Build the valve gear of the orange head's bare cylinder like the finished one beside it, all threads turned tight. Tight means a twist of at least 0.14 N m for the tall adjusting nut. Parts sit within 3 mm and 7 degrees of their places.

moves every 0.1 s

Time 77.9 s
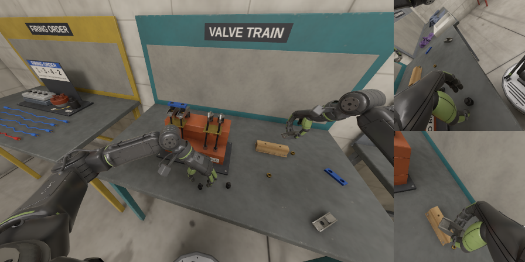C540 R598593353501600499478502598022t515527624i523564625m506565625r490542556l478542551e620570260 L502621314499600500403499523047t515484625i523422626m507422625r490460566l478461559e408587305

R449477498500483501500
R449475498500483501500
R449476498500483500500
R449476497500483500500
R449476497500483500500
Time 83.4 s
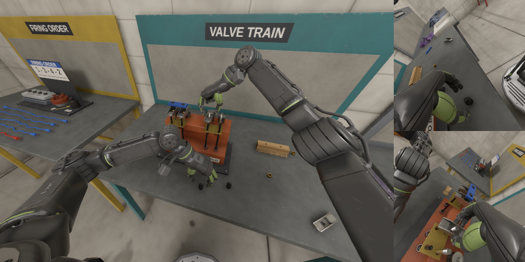C540 R512574362502600496404503529024t515526625i524565626m506565625r490543556l478542551e567552298 L502621314499600500403499523047t515484625i523422626m507422625r490460566l478461559e409587305

R502492498t500496500i500504500m500504500
R501485498t500491500i500510500m500509500r500499502l500499501
R501480497500501500500i500510500r500497503l501498503
R509484489500503501500t500495500i500506500r500498506l501498506
R519493479499505501500r500500505l500499504e536507492
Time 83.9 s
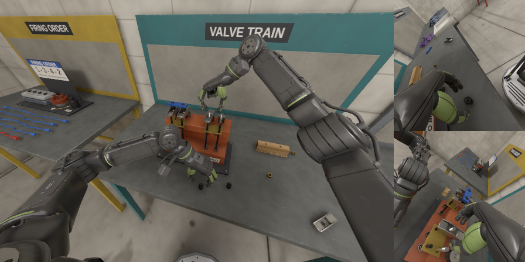C540 R515568359501600496405503532042t515518625i524575626m506574625r490541561l479540555e569549297 L502621314499600500403499523047t515484625i523422626m507422625r490460566l478461559e409587305

R531503469498508502500r500500504e552517487
R537509463498509502500l500500502e556524481
R539512460498510502500r500500502
R538512460497510502500r500500502
R538512460497510502500r500500502l500500502
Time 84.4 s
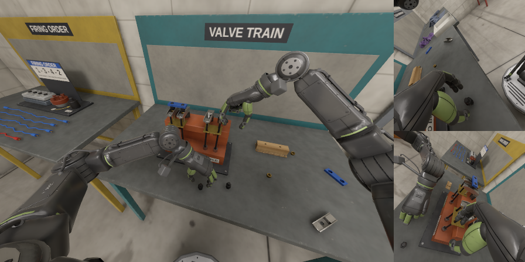C540 R533574340497600493412501548042t515518625i524575626m506575625r490541564l478540558e597560286 L502621314499600500403499523047t515484625i523422626m507422625r490460566l478461559e408587305

R538512460497510502500t500501500
R538512460497511502500r500499501
R539512461497511501500l501499501
R538513462497510501500
R538514463497510502500
